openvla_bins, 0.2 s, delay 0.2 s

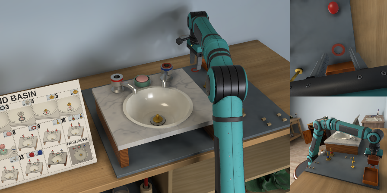R 243 -157 1721, 3 81 58, -35 -54 77, 55. Camera 924, -3 -81 -58

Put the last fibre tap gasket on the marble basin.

128 130 129 128 128 128 126
